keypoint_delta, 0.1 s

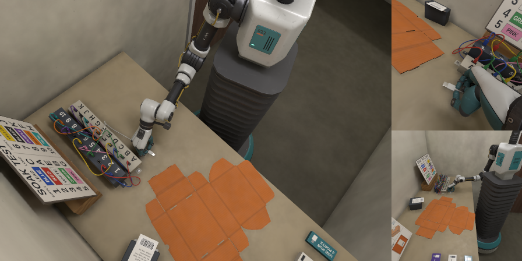R -91 1225 427, 19 97 -14, -57 -1 -82, 0, tips 18 37 106, 19 57 108, 6 44 74, -10 40 66, -21 39 59. Base. Camera 2041, 10 91 40, 99 -11 0

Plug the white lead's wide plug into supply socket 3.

R500504501501501500501501500t500503497i501495497m500500497r500500498l500500498 B500500500
